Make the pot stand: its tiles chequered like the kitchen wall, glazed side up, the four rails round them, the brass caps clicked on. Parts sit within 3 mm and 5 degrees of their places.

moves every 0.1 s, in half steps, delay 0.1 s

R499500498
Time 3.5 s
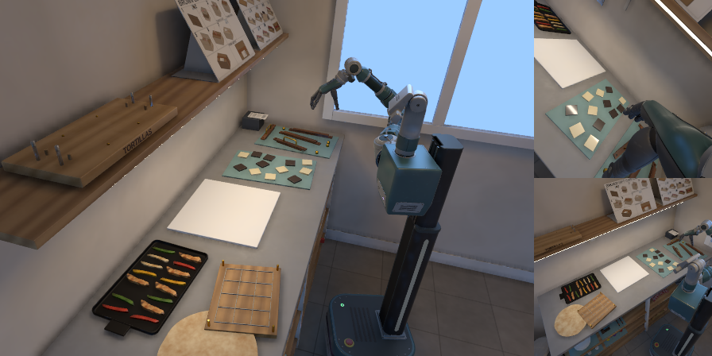C532 R577666680501600500400501502096t515488623i521606624m504606625r487607622l472604602e666665676

hold
Ri501500500r500489501l500498501
R500498496i502500500m501500500r500458494l502476507
Rm502500500r502437467l506446496
Rm502500500r503451448l507440468
Ri501500500r502479458l505464455
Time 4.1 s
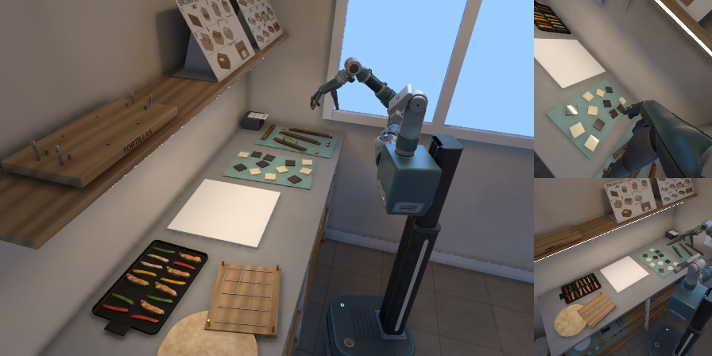C532 R577666680501600500400501502096t515488623i523605624m505606625r488560612l474575609e666665676

Rl501490466
Rl500501485
Rr500500498
R499496498r500500498l500501497
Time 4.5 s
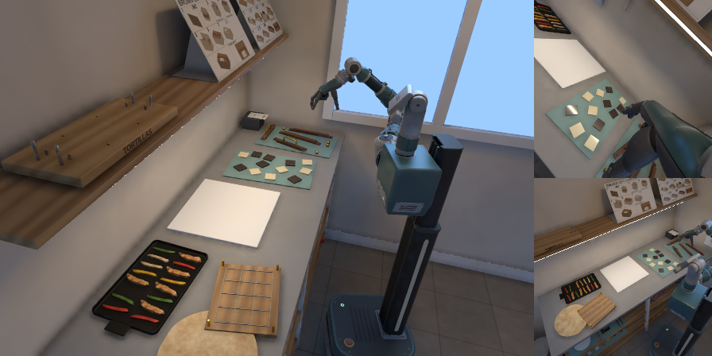C532 R577666680501600500400501502096t515488623i524605624m506606625r490539570l478538562e666665676

R499486498r500500498e500488500
R499472498r500500498e502472499
R501460497e502462499
R500450496r500501499l501500500e496458501
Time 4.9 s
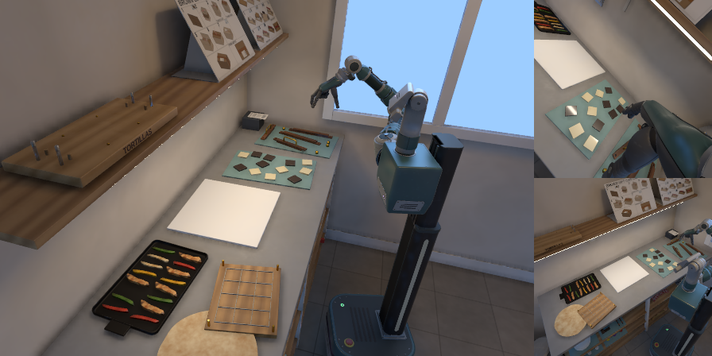C532 R577663680501600500400501502096t515488623i524605624m506606625r490539568l478539560e666662676

R499448496r500501499e494458502
R499456498e498462501
R499464498e500466500
R501466497e500468500
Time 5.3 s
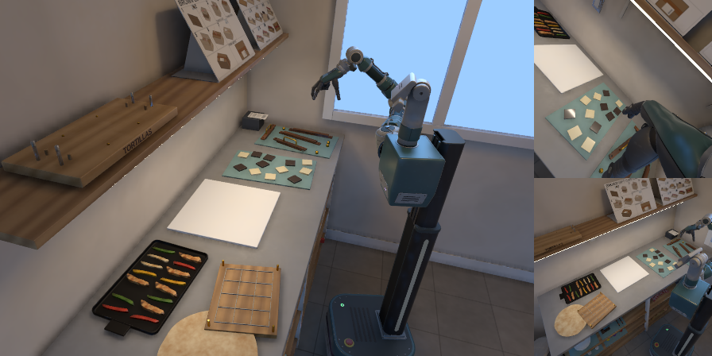C532 R577654680501600500400501502096t515488623i524605624m506606625r490540567l479539560e665653676

R501464497e500468500
R499466498e502468499
R499468496e500468500
R499466496e500468500
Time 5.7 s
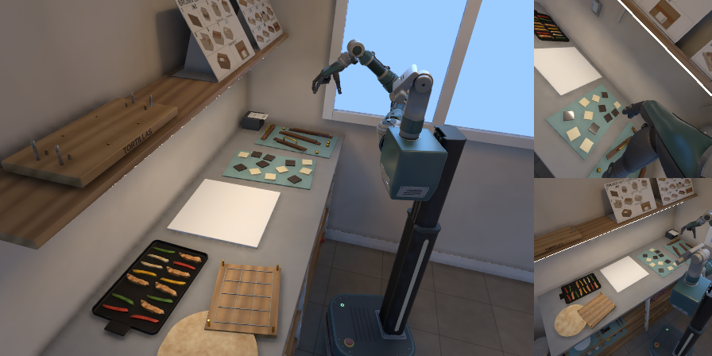C532 R577646680501600500400501502096t515488623i524605624m506606625r490540567l479539560e665646676

R501468497e502468499
R501466497e502468499
R499466498e502468499
R499466496e499468503
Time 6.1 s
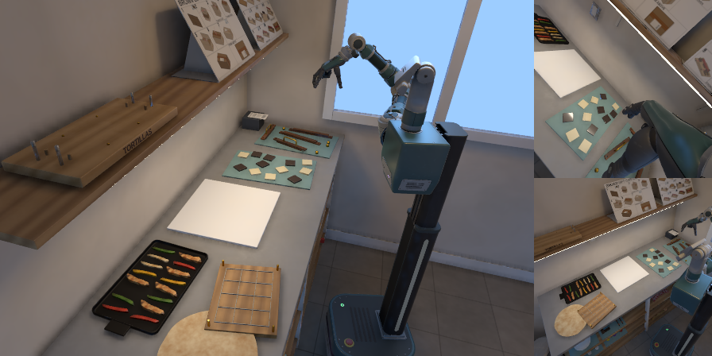C532 R577639680501600500400501502096t515488623i524605624m506606625r490540567l479539560e665639676

R499462496e500464500
R499464496e502464499
R501468497e504466499
R501476497e509470497
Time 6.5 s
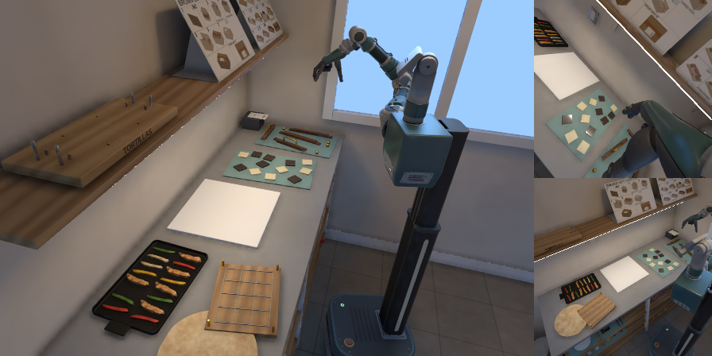C532 R577632680501600500400501502096t515488623i524605624m506606625r490540567l479539560e665631676

Re507482497
hold
hold
hold
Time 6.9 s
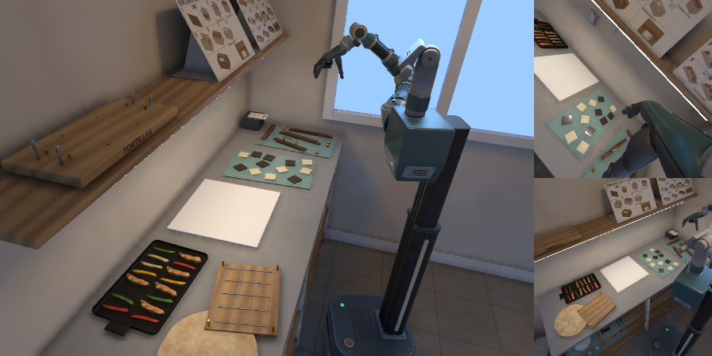C532 R577628680501600500400501502096t515488623i524605624m506606625r490540567l479539560e666627676

hold
hold
R497498499
R491494505502504499500
R483490513504508500500
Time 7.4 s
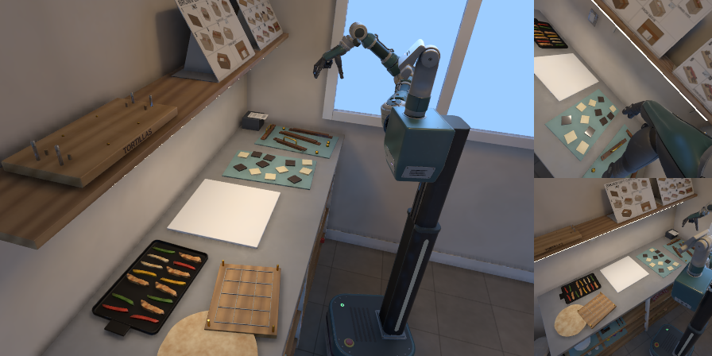C532 R577628681501600500400501503096t515488623i524605624m506606625r490540567l479539560e666627676

R473486519506510500500
R465482526506514500500
R457480533507518502500
R450482538507522502500
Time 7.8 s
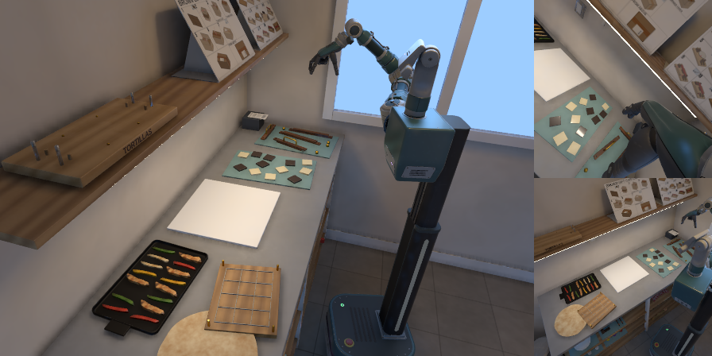C532 R571625686501600504401500512096t515488623i524605624m506606625r490540567l479539560e660625678

R444486544505526502500
R442492549503528503500
R442502556501530504500
R444514561498534505500e437520513
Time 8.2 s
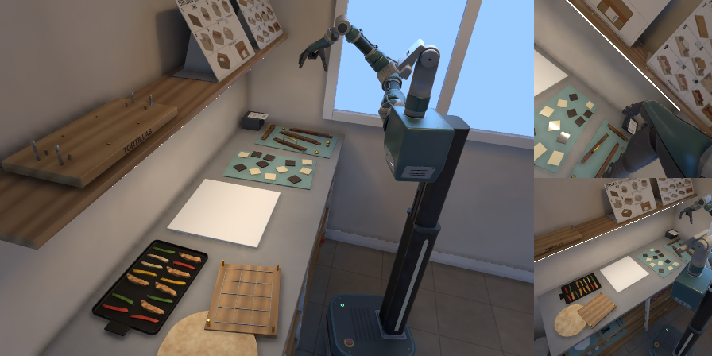C532 R560623695500600507404498528096t515488623i524605624m506606625r490540567l479539560e648625681

R449528568493538505500e440534512
R459544573491542503500e443542508
R470560575490544502500e447548507
R484576578487546499500e455558504
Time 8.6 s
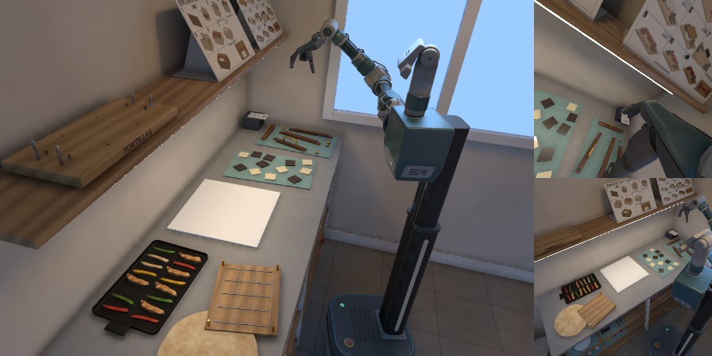C532 R548631712499600501418499557096t515488623i524605624m506606625r490540567l479539560e634631684

R500588579486548497500
R515598575485548495500
R532602569487546494500
R543602563488544492500
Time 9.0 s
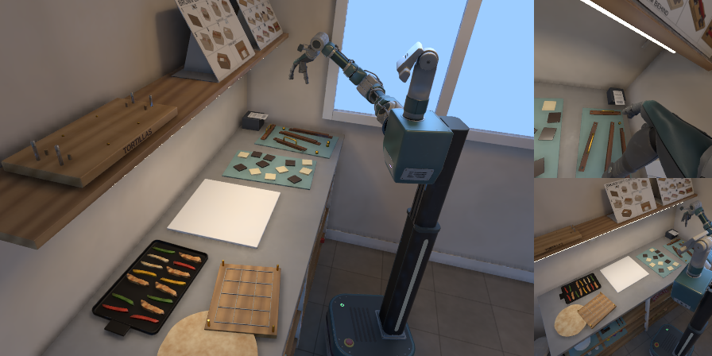C532 R547648727500600491439507579096t515488623i524605624m506606625r490540567l479539560e628641684

R552594553490540491500
R551584541490534491500
R555564533493530492500e535412491
R539554520495522493500
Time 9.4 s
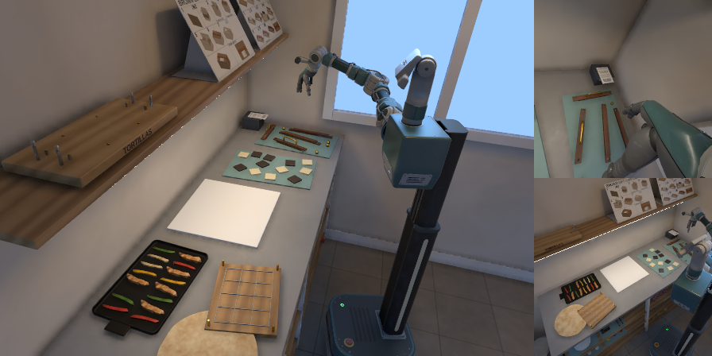C532 R558670740503598481467519593096t515488623i524605624m506606625r490540567l479539560e634638684

R528534513499514496500
R512520504497506499500
R506502500500502500500
hold
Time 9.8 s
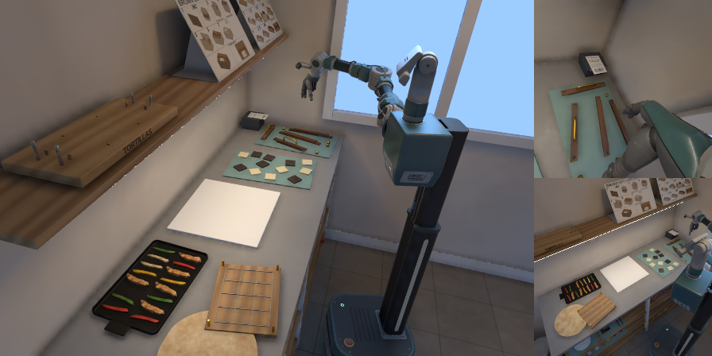C532 R562677743504598478477522595096t515488623i524605624m506606625r490540567l479539560e637630683

hold
hold
hold
hold
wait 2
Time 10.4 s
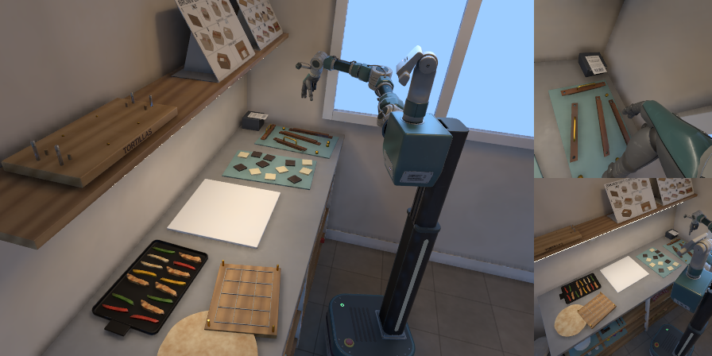C532 R562677742504598479476521595096t515488623i524605624m506606625r490540567l479539560e637630683

hold
R504496494
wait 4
R500500494
R493500492
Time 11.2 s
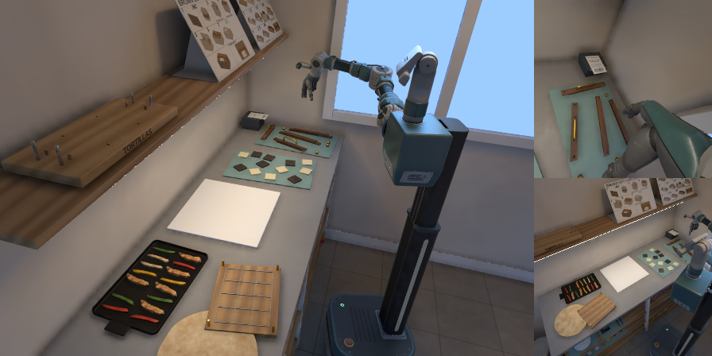C532 R563676742504598479476521595096t515488623i524605624m506606625r490540567l479539560e637629683

R486504490502498499500
R481508488504498499500
R475510484504498499500
R472512483504498499500
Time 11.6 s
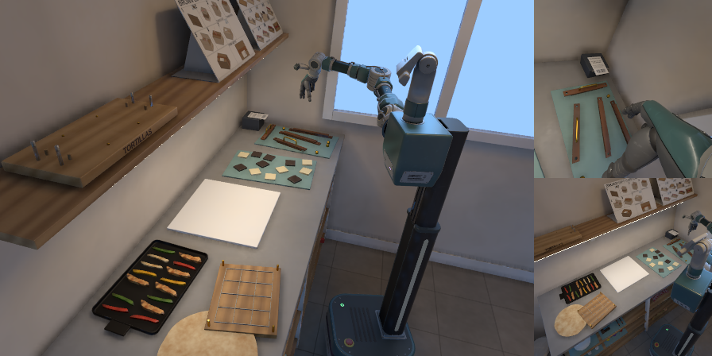C532 R559678741504598480476520595096t515488623i524605624m506606625r490540567l479539560e635632683

R470514483504500499500
R470518483504502500500
R473522484504504500500
R480522486505506502500
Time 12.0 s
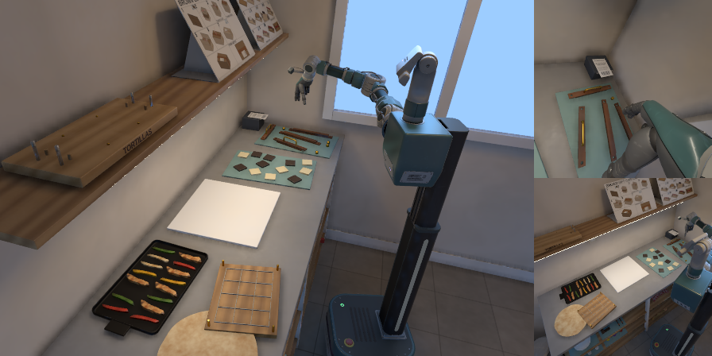C532 R553680738505598482475519595096t515488623i524605624m506606625r490540567l479539560e630640684

R488526490505510502500
R501528497505514502500
R514532503504518505500
R529532510504524505500
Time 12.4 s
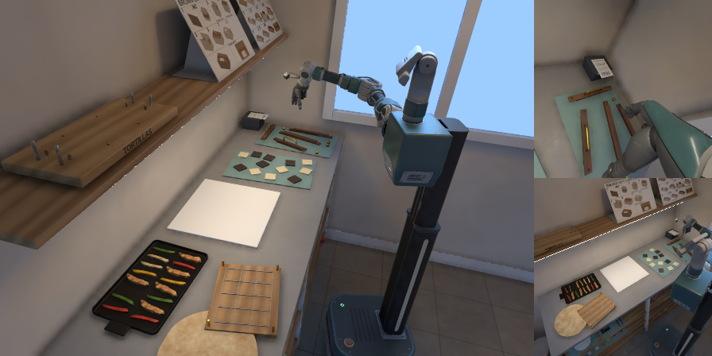C532 R549686737503599486481515597096t515488623i524605624m506606625r490540567l479539560e628645684

R547532517504530505500
R564536523503534503500
R581538528503538503500
R597540530503540501500
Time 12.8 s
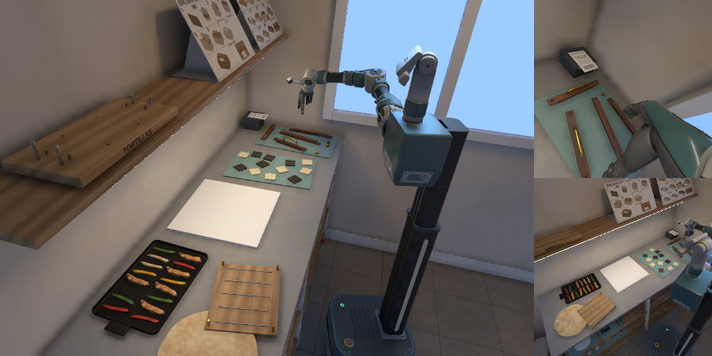C532 R555694740498599488499512599096t515488623i524605624m506606625r490540567l479539560e633632683

R614538530502544499500
R626538528504546499500
R634534523503546497500
R639530519502546495500
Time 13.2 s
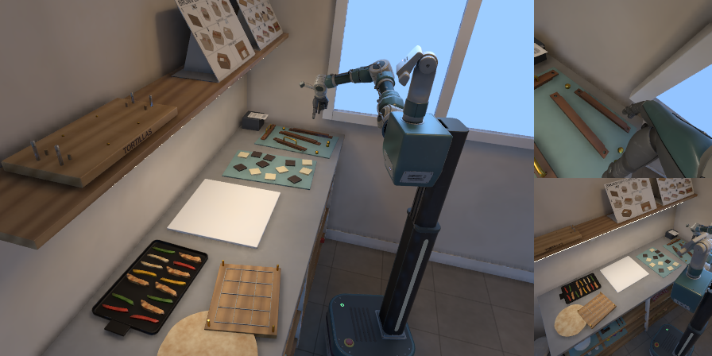C532 R580704748493599492534509594096t515488623i524605624m506606625r490540567l479539560e638622681

R639526512504546492500
R636524503504542492500
R625518498504538492500
R611512495504534492500
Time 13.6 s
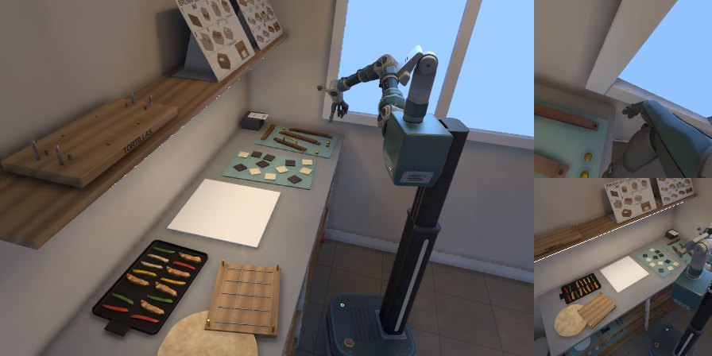C532 R610710752495600497563506578096t515488623i524605624m506606625r490540567l479539560e642616678

R593508493502528493500
R574506492502522493500
R552502491502516495500
R530502493501510497500
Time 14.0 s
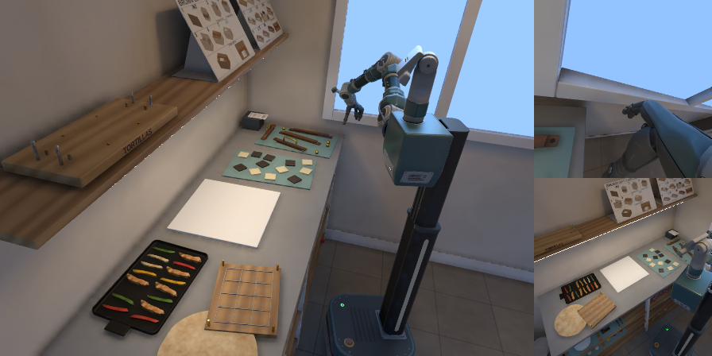C532 R630712752499600500578501562096t515488623i524605624m506606625r490540567l479539560e644613677

R511500496
hold
hold
hold
hold
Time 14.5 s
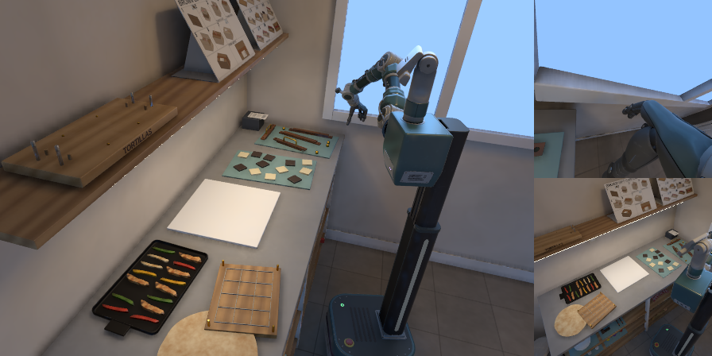C532 R634713751500600500581500559096t515488623i524605624m506606625r490540567l479539560e645613677

R495498498
hold
R497498499
hold
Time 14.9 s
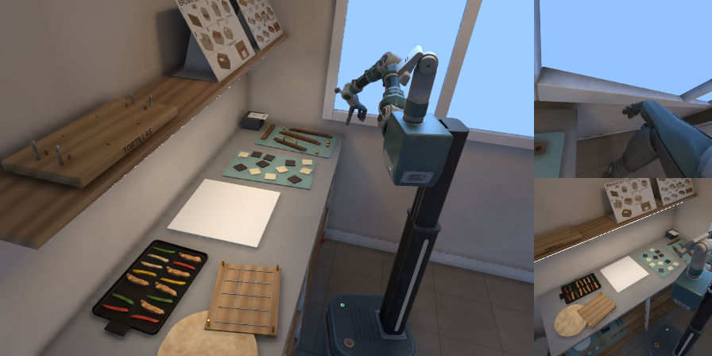C532 R634712751500600500581500559096t515488623i524605624m506606625r490540567l479539560e644613677

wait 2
B500501502
B499502509
B499505520
B498508532
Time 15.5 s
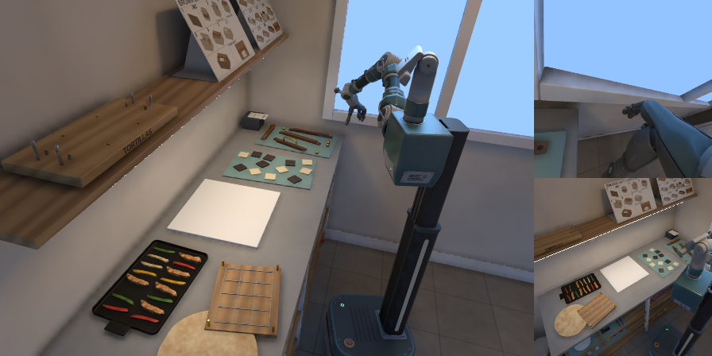C532 R632712751500600500580500560096t515488623i524605624m506606625r490540567l479539560e643613676

B497512542
B496514551
B496516559
B495518566
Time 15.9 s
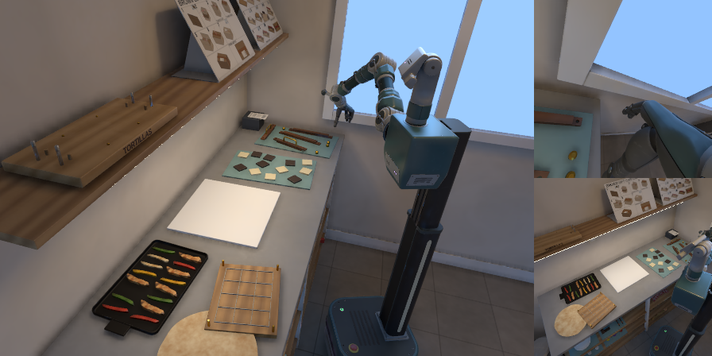C532 R611712743500600500573500569096t515488623i524605624m506606625r490540567l479539560e631613671

R499500498 B495520572
B494521576
B494521579
B493521581
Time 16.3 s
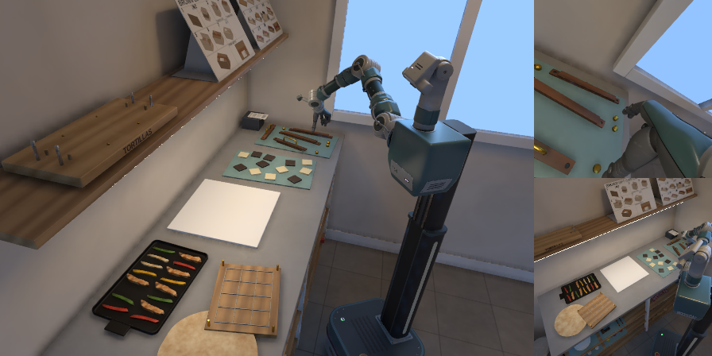C532 R575712724500600500557500582096t515488623i524605624m506606625r490540567l479539560e610613657

B493521580
B494521578
B495520574
B495518569
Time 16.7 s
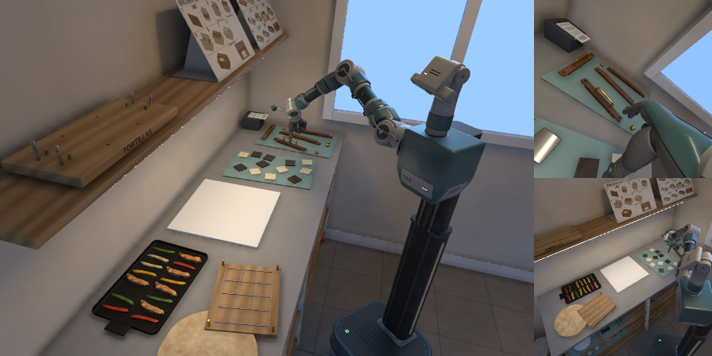C532 R544712697500600500538500592096t515488623i524605624m506606625r490540567l479539560e590613637

B495517563
B496515555
B497512546
B497509536
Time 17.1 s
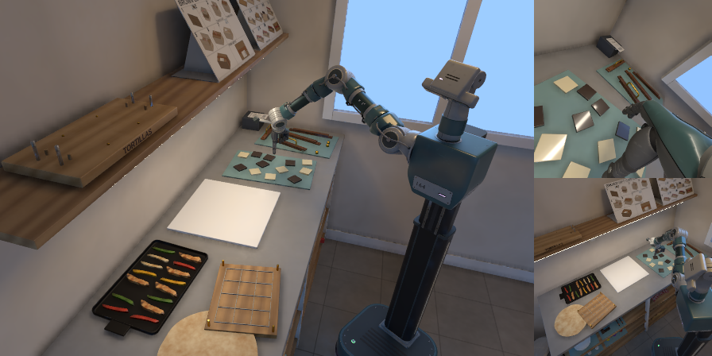C532 R519712663500600500517500598096t515488623i524605624m506606625r490540567l479539560e578613617

B498507526
B499504515
hold
hold
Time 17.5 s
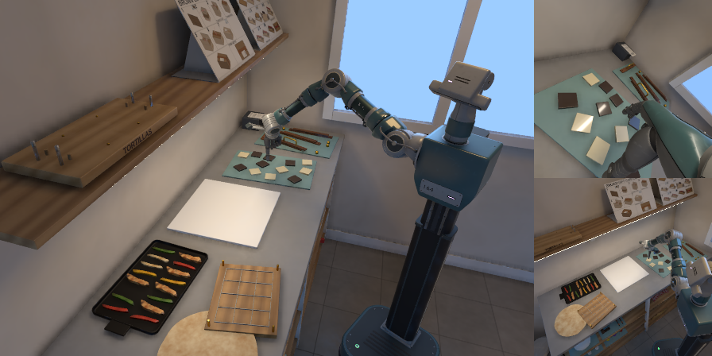C532 R511712649500600500509500600096t515488623i524605624m506606625r490540567l479539560e574613608

hold
hold
hold
hold
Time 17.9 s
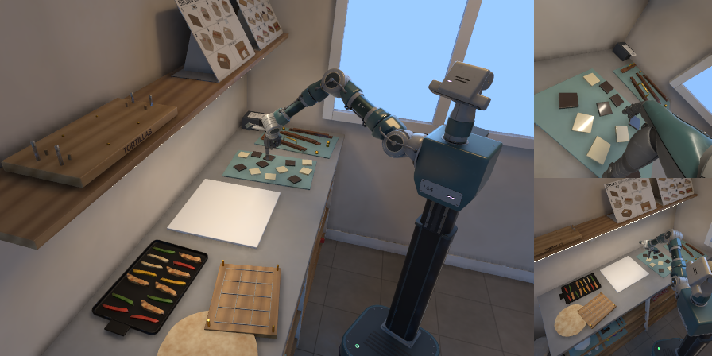C532 R511713649500600500509500600096t515488623i524605624m506606625r490540567l479539560e574613608

R500500496
R494502489500496500500
R486504480499492498500
R477506468499488496500
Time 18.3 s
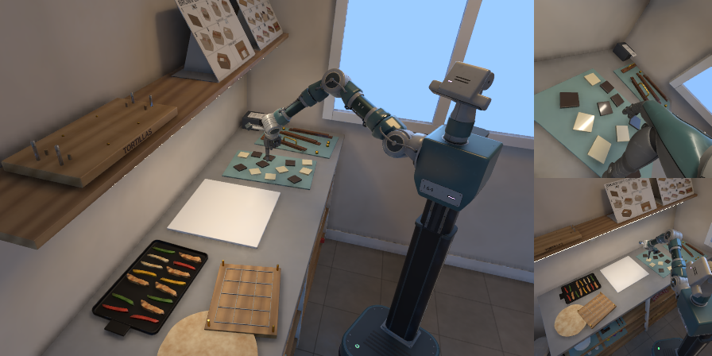C532 R511713648500600500508500600096t515488623i524605624m506606625r490540567l479539560e574613608

R469510456500484496500
R462512444500480496500
R456514433499478496500
R451514424499474496500
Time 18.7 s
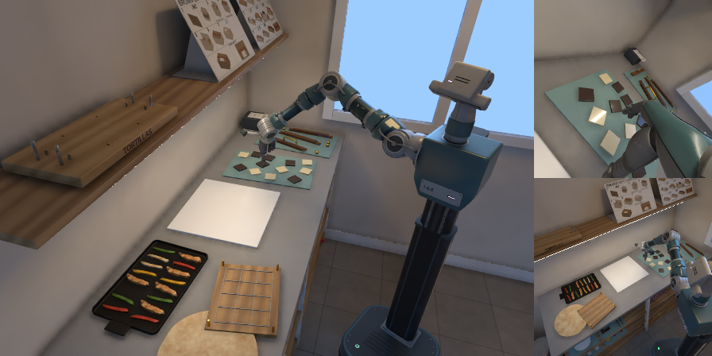C532 R505714641503600500499500600096t515488623i524605624m506606625r490540567l479539560e571617607

R450516416499472496500
R447514409499470496500
R446510405499470498500e470546488
R447508402500470500500e471548485
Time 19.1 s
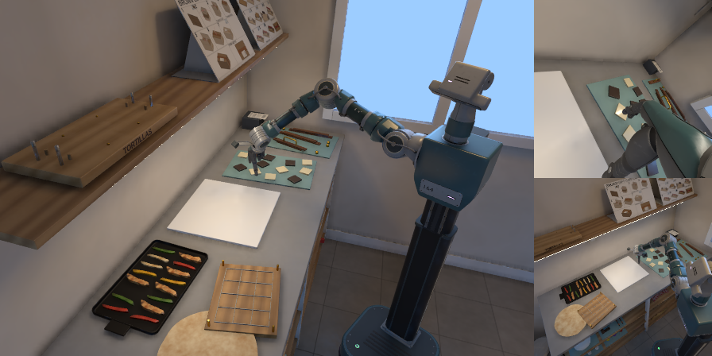C532 R494718625507600500479501598096t515488623i524605624m506606625r490540567l479539560e566624606

R450506401500470500500e474554486
R454502404498472501500e479560489
R456494412497474503500e481560490
R461490418498476505500e486562490
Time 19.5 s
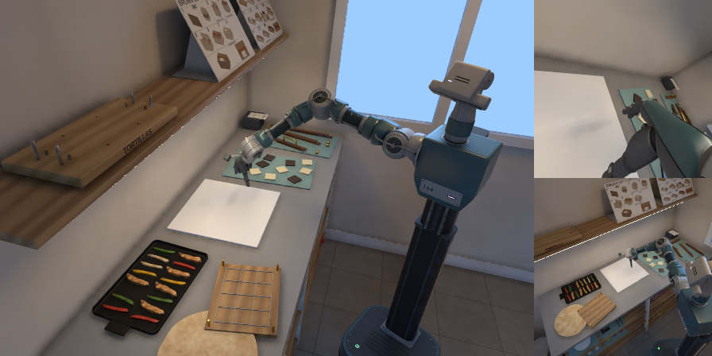C532 R481720601508600502456502590096t515488623i524605624m506606625r490540567l479539560e561634603

R465484430498480507500e488562490
R472484442500486506500e491568493
R475478456499490509500e495564493
R479476472499494509500e499560492
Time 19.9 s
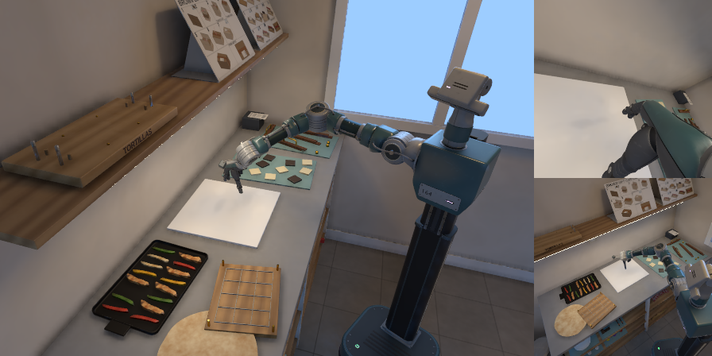C532 R473718586504600502443501582096t515488623i524605624m506606625r490540567l479539560e559647601

R487482488498498507500e504564492
R492480507498504507500e509558497
R501486519498506505500e509562497
R505486530499510503500e512560498
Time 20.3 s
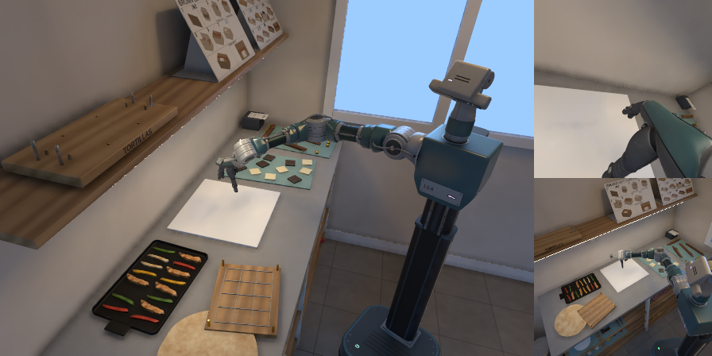C532 R469713582499600501442498581096t515488623i524605624m506606625r490540567l479539560e559658600

R510486539499512503500e514552497
R515490546501514502500e515548499
R521494550500514500500e515542499
R523498551500514500500e515536499
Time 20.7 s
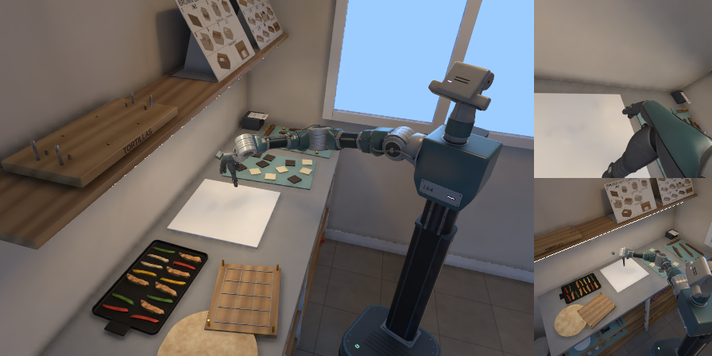C532 R470711590497600500449498586096t515488623i524605624m506606625r490540567l479539560e562669600

R525500550499514498500e515530499
R526504546499514498500e513526500
R525504540501512497500e510522498
R521502535501510497500e508516499
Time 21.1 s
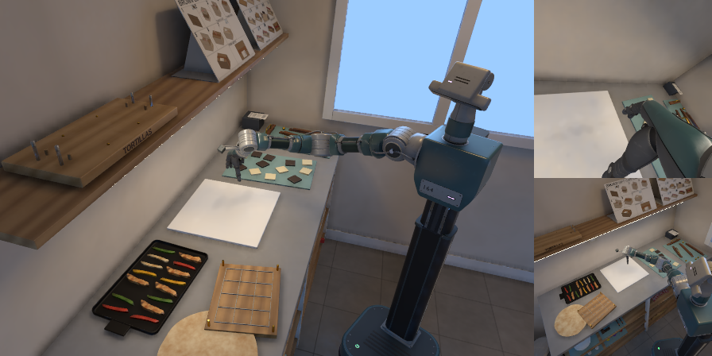C532 R474711600498600500457500590096t515488623i524605624m506606625r490540567l479539560e566677601

R519502527499508498500e506510500
R515500518500506500500e504506499
R509500507e499502498
Re497500497
